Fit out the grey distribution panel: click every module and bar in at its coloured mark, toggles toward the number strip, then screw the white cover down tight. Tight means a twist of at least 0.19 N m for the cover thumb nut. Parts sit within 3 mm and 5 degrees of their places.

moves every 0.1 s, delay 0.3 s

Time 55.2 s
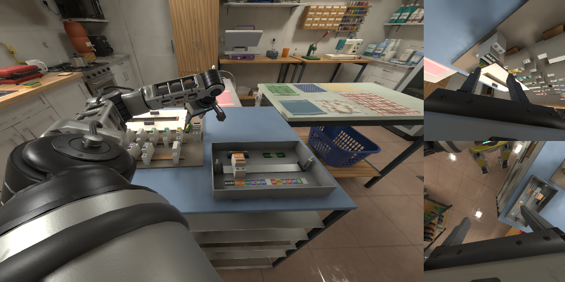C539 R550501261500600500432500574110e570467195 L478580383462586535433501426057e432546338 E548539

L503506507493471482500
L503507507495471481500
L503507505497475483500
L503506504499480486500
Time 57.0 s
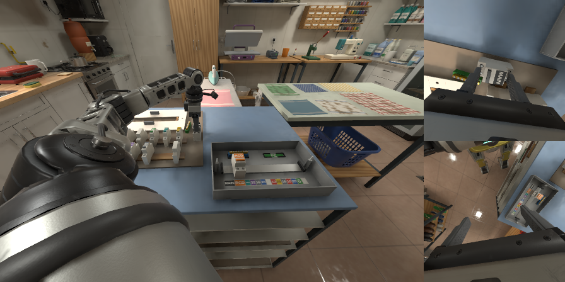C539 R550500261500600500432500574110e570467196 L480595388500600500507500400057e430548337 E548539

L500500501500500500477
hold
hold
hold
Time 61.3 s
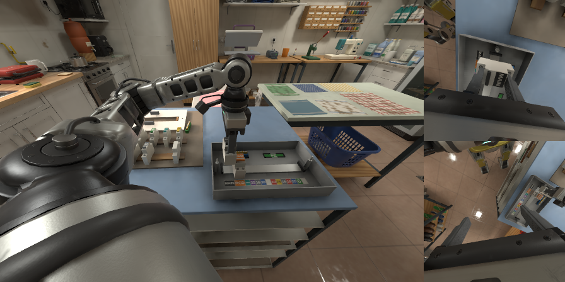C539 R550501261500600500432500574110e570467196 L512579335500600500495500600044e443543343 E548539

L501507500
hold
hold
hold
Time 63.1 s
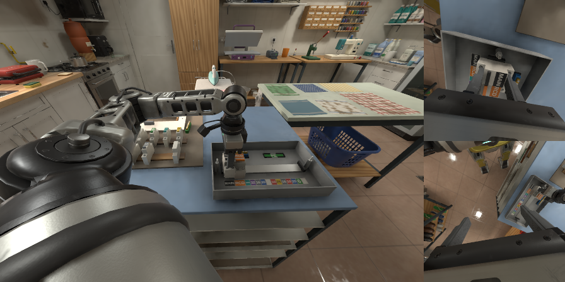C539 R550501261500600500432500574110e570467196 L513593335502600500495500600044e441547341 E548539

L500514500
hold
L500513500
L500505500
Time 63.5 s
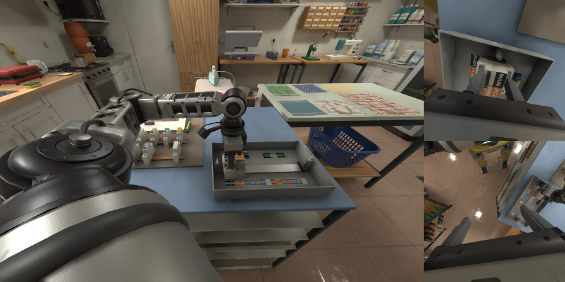C539 R550501261500600500432500574110e571467196 L513595336502600501495499600044e441548342 E548539

L500498500
L500496500
hold
hold
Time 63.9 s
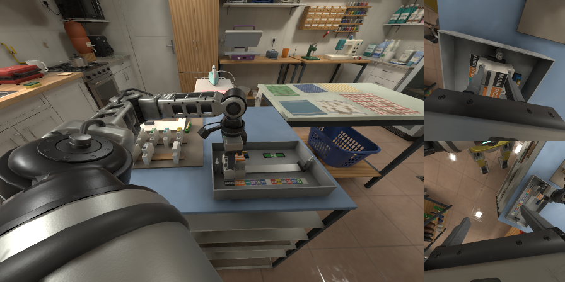C539 R550501261500600500432500574110e570467195 L513594335502600500495500600044e441547341 E548539

hold
L500496500500500500510
hold
hold
hold
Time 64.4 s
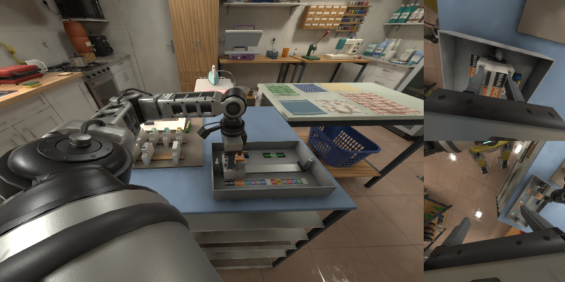C539 R550500261500600500432500574110e570467195 L513594335502600501495499600054e441547341 E548539

L500499500
L500484499
L498469502
L488470518500501500500
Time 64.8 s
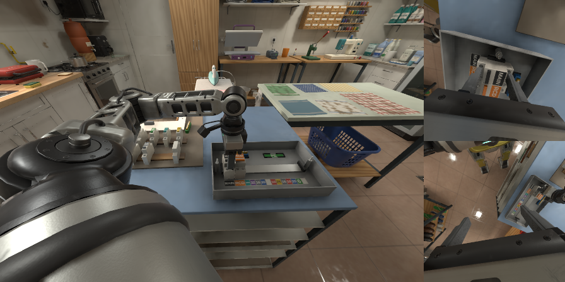C539 R550501261500600500432500574110e570467195 L513592335501600500495500600054e441547341 E548539

L477479534499502501500
L472487542499502501500
L471492544500502500536
L471496544501502500500
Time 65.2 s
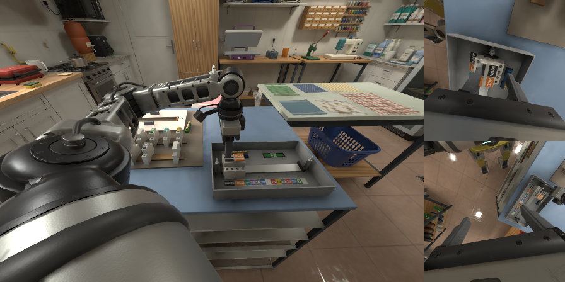C539 R550501261500600500432500574110e570467196 L508581343501600500496500600054e437543341 E548539

L471497544
L470499544500502501500
L470500544
L471502544501502500500
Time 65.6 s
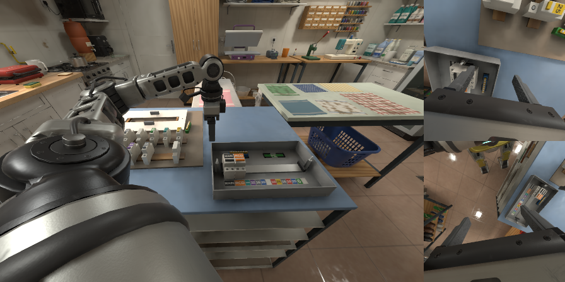C539 R550501261500600500432500574110e570467196 L495579362501600500499500600090e428539337 E548539

L471503545501502500500
L470505545501502501500
L471508544501502501500e508499505
L473512542501502501500
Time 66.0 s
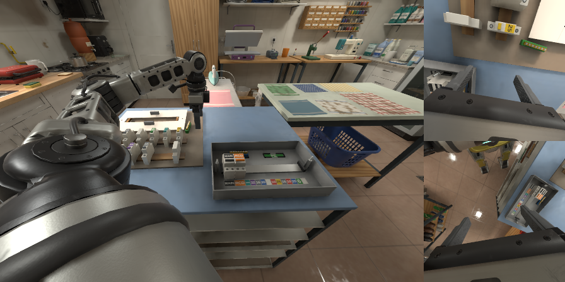C539 R550501261500600500432500574110e570467196 L481579382501600499502501600090e427539336 E548539

L475517539501502500500
L484527526
L494532512501501501500
L499525503
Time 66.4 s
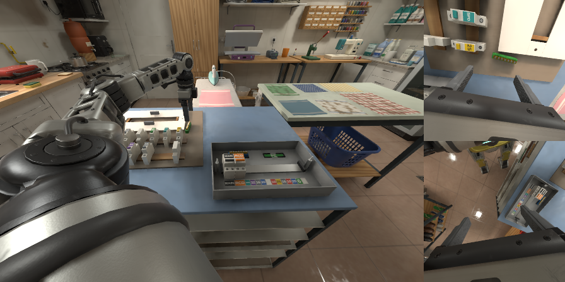C539 R550501261500600500432500574110e570467195 L467586402501600499505501600090e432540339 E548539

L501514501
L501506500
hold
hold
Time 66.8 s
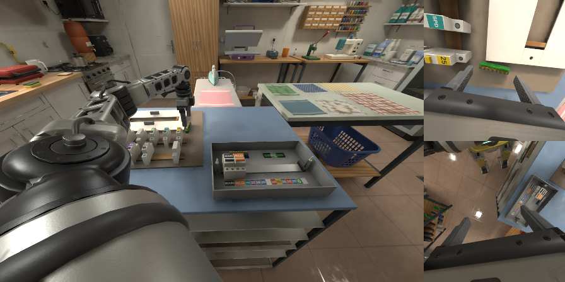C539 R550500261500600500432500574110e570467196 L466595403500600500505500600090e433542339 E548539

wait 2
L501514500
L502526501
L502522500
L500512500
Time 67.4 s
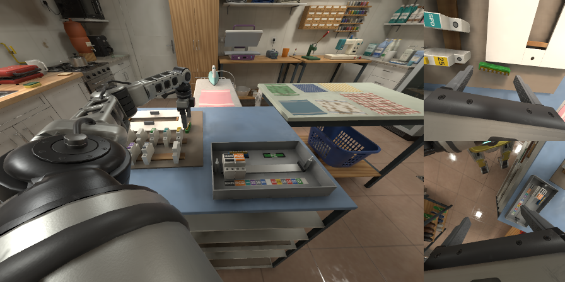C539 R550501261500600500432500574110e570467196 L467596403500600500505500600090e433543339 E548539

hold
L500501500
L500500500500500500479
hold
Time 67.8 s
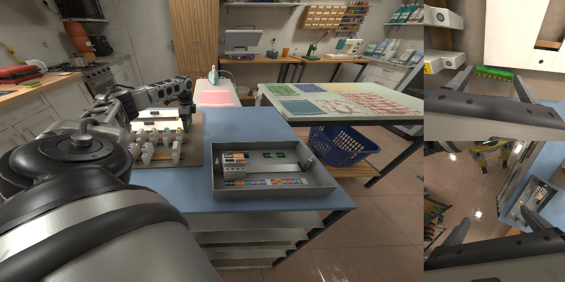C539 R550501261500600500432500574110e570467196 L467604403500600500505500600090e434545339 E548539

hold
L500500500
hold
hold
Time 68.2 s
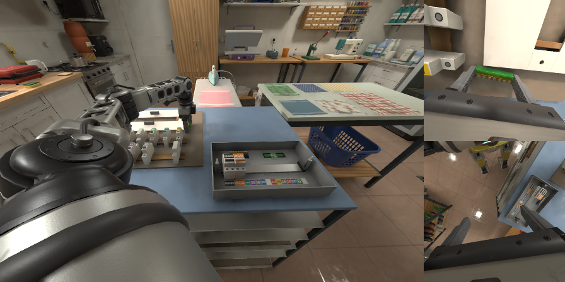C539 R550501261500600500432500574110e570467196 L467604403500600500505500600079e434545339 E548539

L500479500
L500458500
L500450500
L503454498500502500500
L517467491500508500500
L532480484500514500500
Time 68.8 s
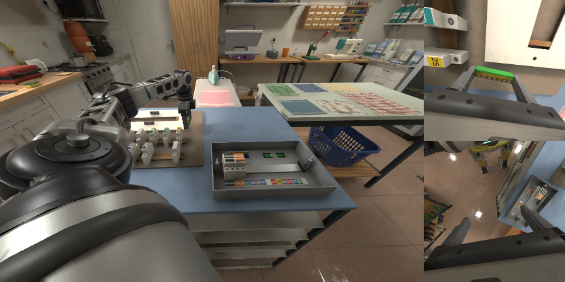C539 R550501261500600500432500574110e570467196 L467592403500600500505500600079e434541340 E548539

L540488480499518500500
L541492479499518500500e513500505
L542495479500518500500e514499505
L542496479500518500500
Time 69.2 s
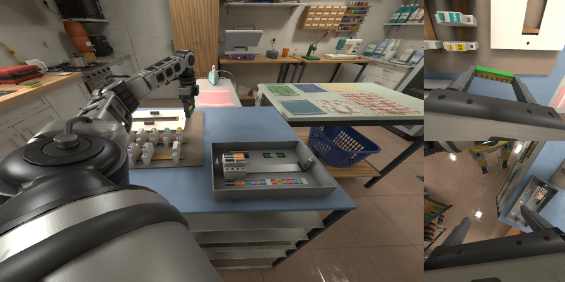C539 R550501261500600500432500574110e570467196 L479579397500600500524500597079e437540341 E548539

L541497478500518499500
L541498478499518499500
L541499479499518500500
L542499479500518500500
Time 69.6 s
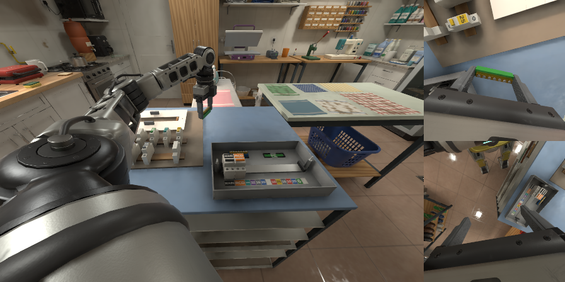C539 R550501261500600500432500574110e570467196 L495577389500600500547500588079e444540343 E548539

L541500479500518500500
L541501479500517500500
L541501479500517500500
L541501479500518499500e529499500
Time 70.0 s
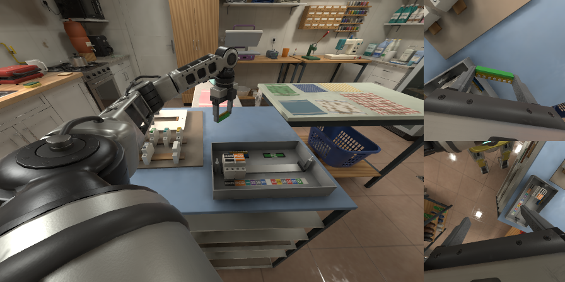C539 R550501261500600500432500574110e570467196 L514576380500600500570500572079e456542345 E548539

L542503478500518499500e532498499
L541504478500518500500e533499497
L541505479500518500500
L541505480500517499500
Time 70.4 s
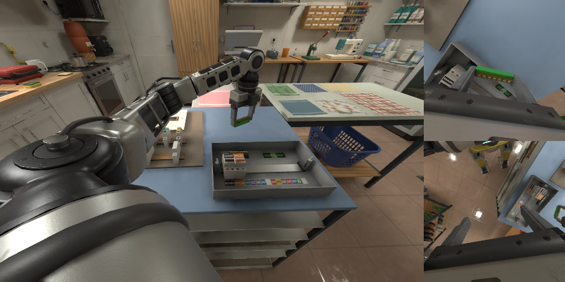C539 R550501261500600500432500574110e570468195 L532577371500600500587500550079e470542345 E548539

L540508479500517499500
L538513480501517500500
L529525485501515500500
L518535491500511500500
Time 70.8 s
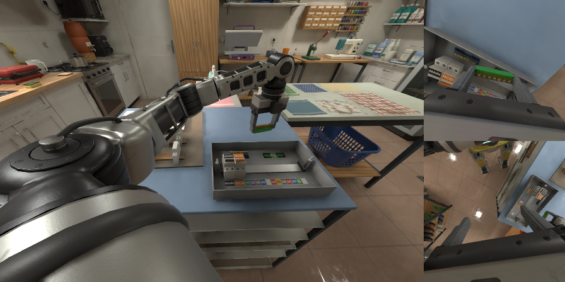C539 R550501261500600500432500574110e570467195 L551580361500600500597500525079e485543342 E548539

L508538496
L502535499500501499500
L500525500
L500513500
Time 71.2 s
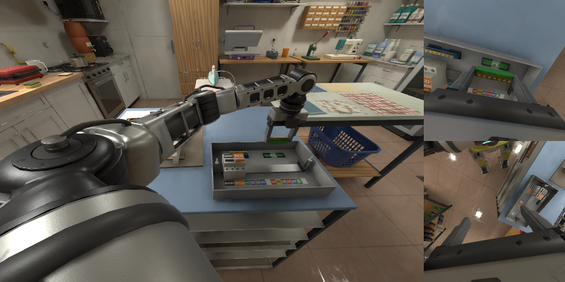C539 R550501261500600500432500574110e570467195 L562594355500600500600500505079e493548339 E548539

L500505500
hold
hold
hold
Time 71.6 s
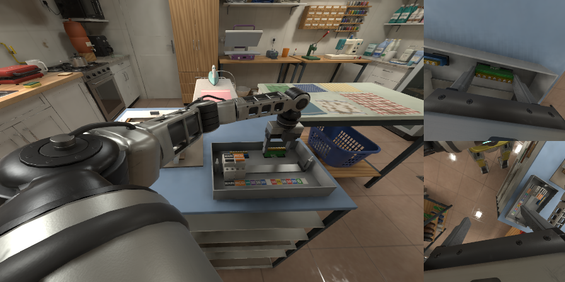C539 R550501261500600500432500574110e570467195 L562601355501600500600499505079e492552338 E548539

hold
L500502500
L499504499
L499506499500500501500
L500505500
hold
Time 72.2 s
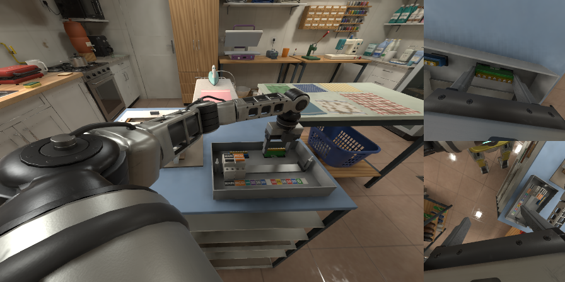C539 R550501261500600500432500574110e570467195 L562602355501600500600499505079e492552338 E548539

hold
hold
L501502500
L502502500
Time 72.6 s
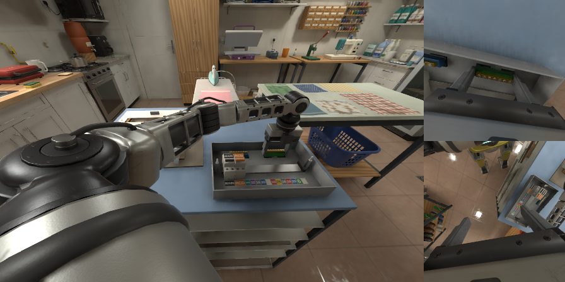C539 R550501261500600500432500574110e570467196 L562603355499600500600501505079e493552338 E548539

hold
hold
L500500500500499499500
hold
hold
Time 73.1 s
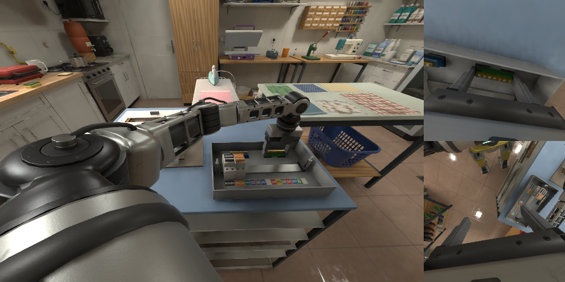C539 R550501261500600500432500574110e570467195 L562604355499600500600501505079e493552338 E548539

L500506500500501500500
L500512500
L500518500
L499523500
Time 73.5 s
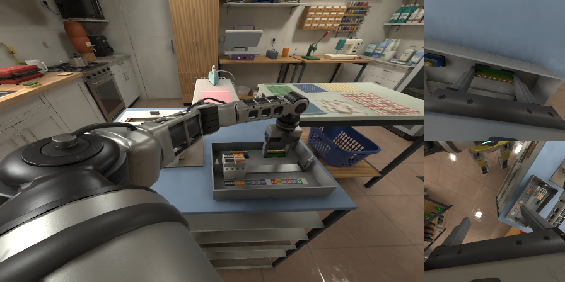C539 R550501261500600500432500574110e570467196 L562604355500600500600500505079e492553338 E548539

L500524500
L500522500
L500511500
L500500500e498495503
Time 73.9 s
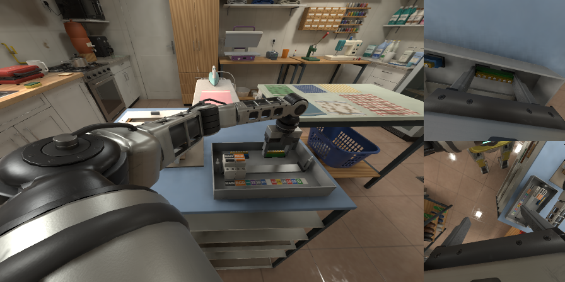C539 R550501261500600500432500574110e571468196 L563605356500600501600500505079e493553338 E548539

L500498500e499496502
Le501498500
hold
hold
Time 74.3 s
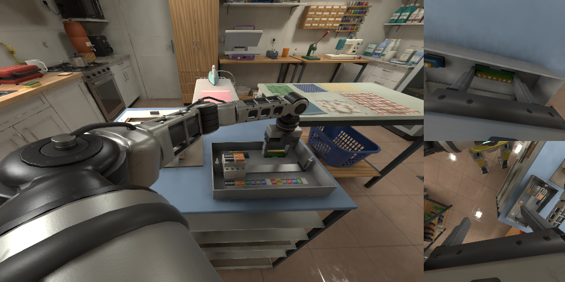C539 R550500261500600500432500574110e570467195 L562604355500600500600500505079e492552338 E548539

L500498500500500500510
hold
L500498500
hold
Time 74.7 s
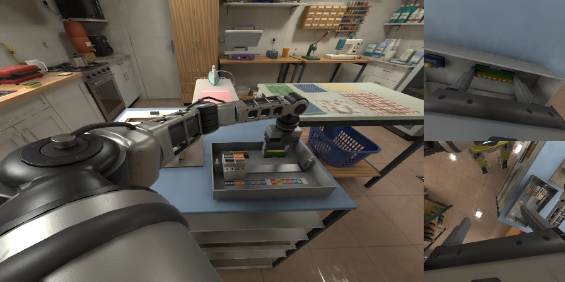C539 R550501261500600500432500574110e570467195 L562604355500600501600500505087e492552338 E548539

L500498500
L500482500
L500465500
L499458500
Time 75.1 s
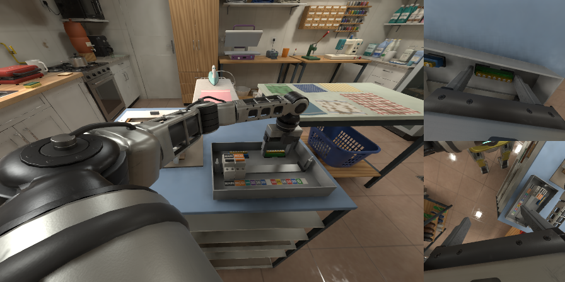C539 R550501261500600500432500574110e570467195 L562603355500600500600500505089e492552338 E548539

L496460500499499501500
L481470504499492501500
L463481507500485500500
L454489509500482500500
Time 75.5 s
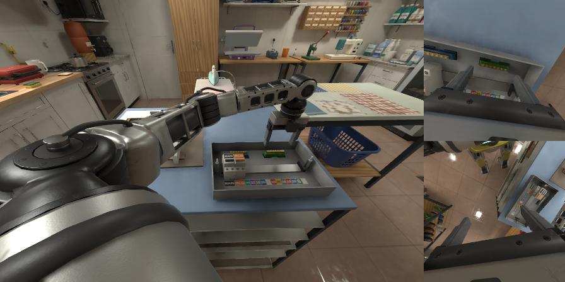C539 R550501261500600500432500574110e570467196 L562586355500600500600500505089e492545339 E548539

L453493510500481500500e455497511
L453496510500481500500e453490509
L452496509499481500468
L452497509499481500500
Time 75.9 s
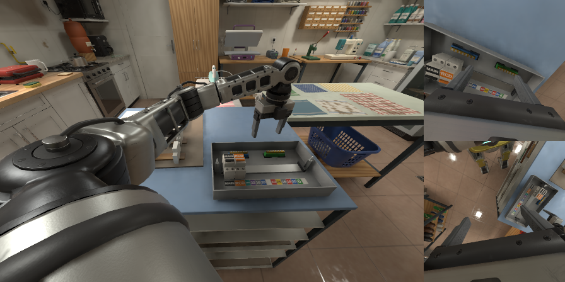C539 R550501261500600500432500574110e570467195 L543580359500600500595500531089e475544344 E548539

L453498509500482501500
L453498509500482501500
L452499510500481500500
L452499510499481500500
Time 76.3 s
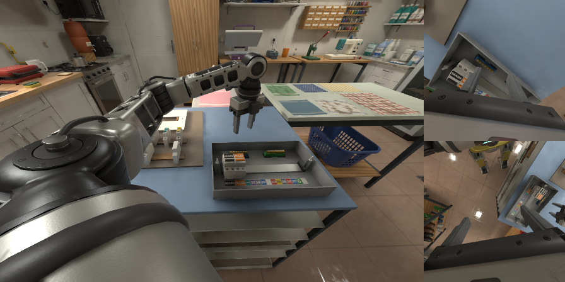C539 R550500261500600500432500574110e570467195 L522578363500600500582500557057e454542345 E548539

L453499509499482500500
L453500509500482500500
L452501510500482501500
L453501510500482501500
